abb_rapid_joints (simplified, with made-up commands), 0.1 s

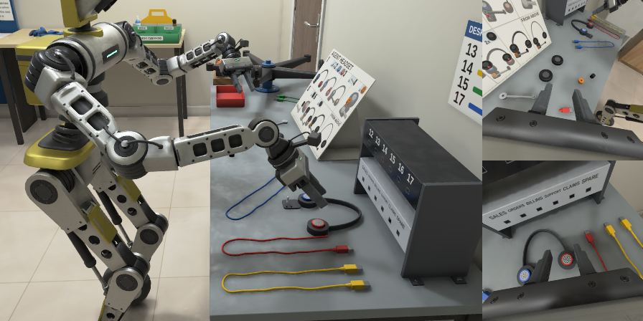R joints 58 31 -46 64 -141 60 22, 696 -286 96, 67 0 -74, 0 -100 0, 42. L joints 13 51 9 104 -89 81 -42, 462 309 159, 44 -64 -63, -82 -57 1, 40. Torso joints 386. Base. Camera 594 -1138 616, -9 89 -46, 99 11 1
T_ROB_R: MoveAbsJ [58.3,31.2,-45.6,64.2,-141.1,59.7,22.0], v10, fine, tool0;
T_ROB_R: g_MoveTo 41.8;
T_ROB_L: MoveAbsJ [13.0,50.7,8.7,104.2,-89.3,81.5,-41.7], v10, fine, tool0;
T_ROB_L: g_MoveTo 40.1;
Set_torso [386.3];
Set_base [0.0,0.0,0.0];

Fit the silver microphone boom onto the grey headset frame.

T_ROB_R: MoveAbsJ [58.3,31.2,-45.6,64.2,-141.0,59.7,22.0], v10, fine, tool0;
T_ROB_L: MoveAbsJ [20.3,49.0,-0.6,96.6,-98.3,80.7,-40.7], v400, fine, tool0;
T_ROB_L: g_MoveTo 39.6;
